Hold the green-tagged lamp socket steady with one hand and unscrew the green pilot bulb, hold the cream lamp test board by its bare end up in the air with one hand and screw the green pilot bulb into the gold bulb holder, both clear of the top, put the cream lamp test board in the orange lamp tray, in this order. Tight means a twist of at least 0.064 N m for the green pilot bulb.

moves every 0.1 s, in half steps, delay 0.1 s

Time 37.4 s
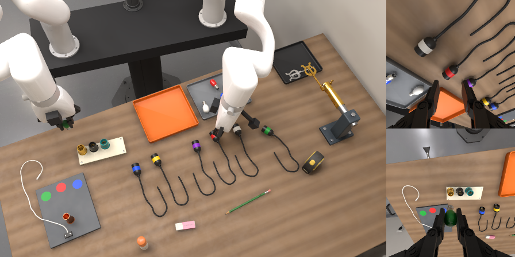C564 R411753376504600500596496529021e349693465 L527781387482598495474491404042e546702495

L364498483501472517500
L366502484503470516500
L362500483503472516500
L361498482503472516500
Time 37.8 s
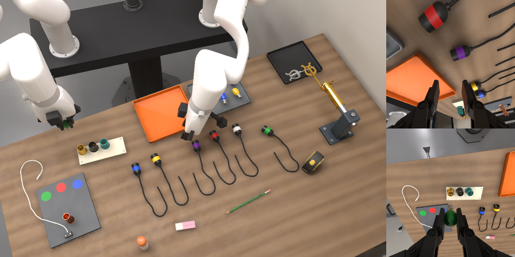C564 R411753376504600500596496529021e349693465 L499781384472596493495491401042e539704492

L364498480504472518500
L364500483504472518500e459530475
L366498484504474518500
L385498486505476515500
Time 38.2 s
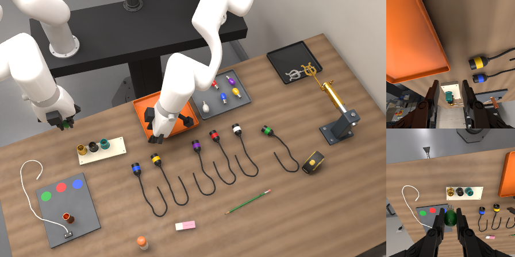C564 R411753376504600500596496529021e349693465 L471781381463592490515495401042e529710487

L413500488503482512500
L450500493502490508500
L478500495500496504500
L493500499
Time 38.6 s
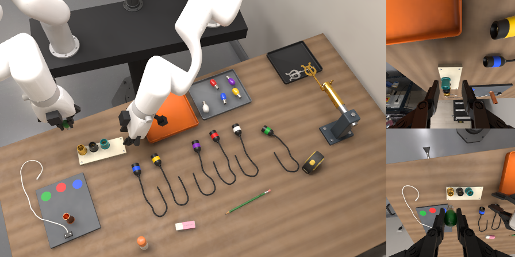C564 R411753376504600500596496529021e349693465 L452781379457589487528500404042e522715483

hold
hold
R500500500
L500500500
L498502501500500500534
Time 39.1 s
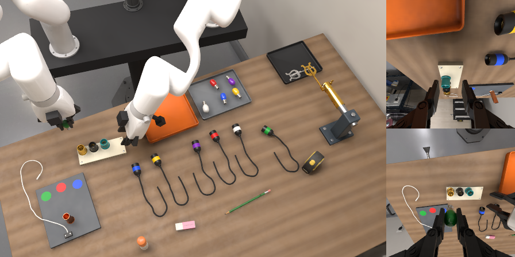C564 R411753376504600500596496529021e349693465 L451781379456589487528500404042e521716483

L493514499
L487528495500498500500
L482538495
L483536492
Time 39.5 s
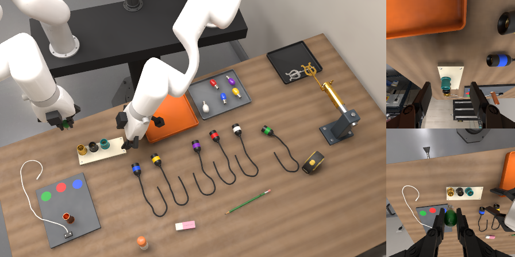C564 R411753376504600500596496529021e349693465 L449784379456589487529500404076e520717483

L481540492
L477550493499500498500
L478546495
L484528494
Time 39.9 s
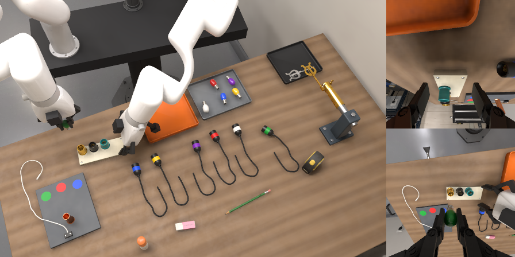C564 R410753376504600500596496529021e349693465 L445792377457589487529500404076e517723480

L493514494
hold
hold
hold
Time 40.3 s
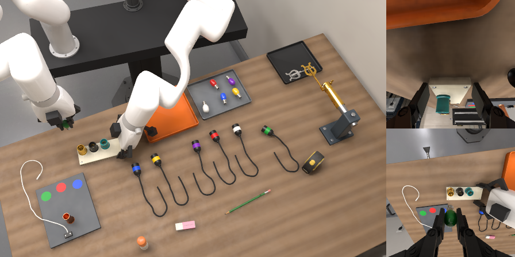C564 R410753376504600500596496529021e349693465 L443797377457589487529500404076e515726479

hold
hold
L500500500500500500460
L500500500500500500460
L500500500500500500460
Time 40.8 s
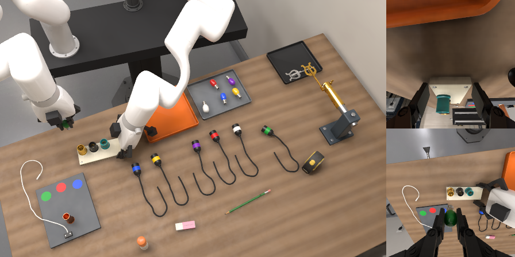C564 R410753376504600500596496529021e349693465 L443796377457589487529500404075e515726479

L500500500500500500460
L500500500500500500490
L500500500500500500490
L500496500500500500490
L500478500
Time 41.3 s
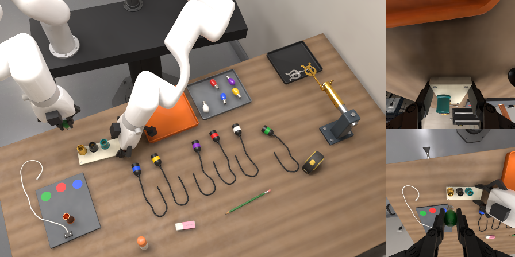C564 R410753376504600500596496529021e349693465 L443796377457589486529500404063e515726479

L503458501
L507442501
R505500502 L518442505
R523502507500492500500 L539454513502502499500
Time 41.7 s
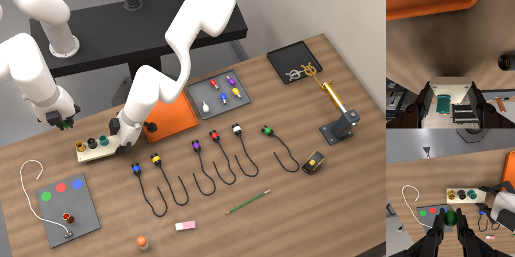C564 R411753376504600500596496529021e349693465 L444788377457589486529499404063e516723481

R546504514499482498500 L556460520
R566506518499476498500 L576466524503504496500
R573508519501474497500 L585472531503504496500e553450528
R576508520501472497500 L588476531503504496500
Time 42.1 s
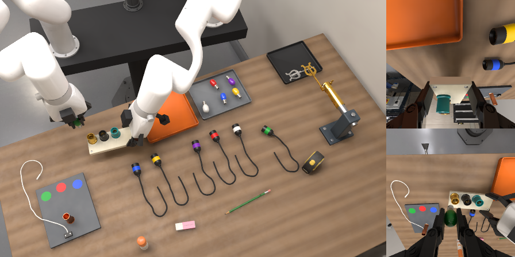C564 R421754378505600500591495541021e351694462 L457781381459590488528500404063e522713485

R574508520499472498500 L591478532503504496500
R578508521499472498500 L589476533505504496500
R578508521499472498500 L588478531505504496500
R575508518500472496500 L574484525503504496500
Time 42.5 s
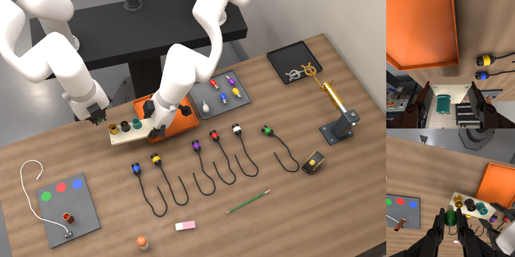C564 R436755382506600502581494558021e356696457 L475776387462592490525500403063e532703492

R574506520500472496500 L553488519
R566506518499476498500 L525492510502502499500
R551506514499482498500
R529502506499490498500 L502498499
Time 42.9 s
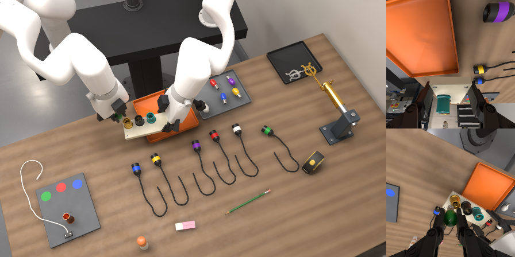C564 R450757386507600503569493572021e363700452 L484774390463592492523501403063e536699496

hold
hold
hold
R500500500
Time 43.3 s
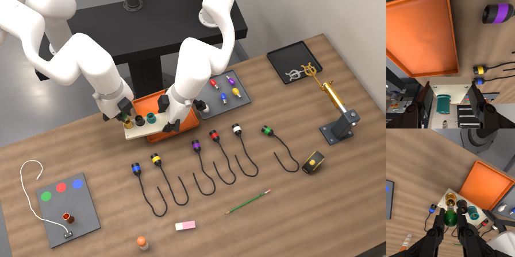C564 R453757386508600503567492574021e365700451 L484774390463593492524501403063e536699496

L500500500
hold
R500502500
R500506500
R499510503
R499512503
R501512502 L500498500
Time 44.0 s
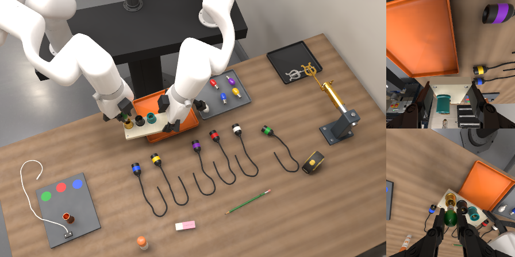C564 R453758386508600503567492574021e364700450 L484774390463593492523501403063e536699496

R501512502
R500512500
R500510500
R500510500
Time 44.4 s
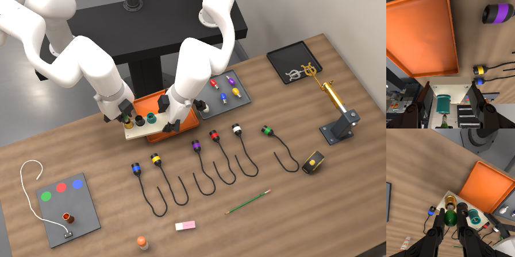C564 R453760387508600503567493574021e364701450 L484774390463593492523501403063e536699496

R501510502
R500510500
R500512500
R501510502
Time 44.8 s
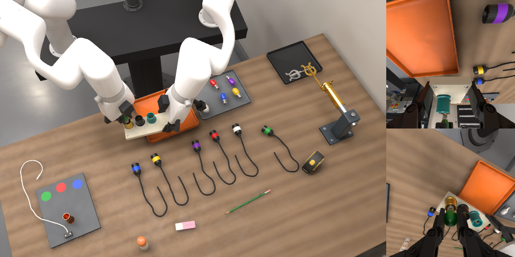C564 R453762387508600503567492574021e364701450 L484774390463593492523501403063e536699496

hold
hold
hold
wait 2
R502500499501522502500
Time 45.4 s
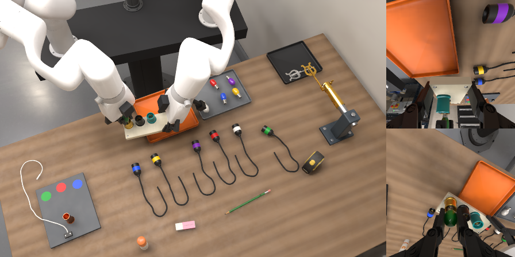C564 R453764387508600503567492574021e363701450 L484774390463593492523501403063e535699496

R502500499505564502500
R500500500508598503500
R498502501509610505500
R500502500509612505500e516482519
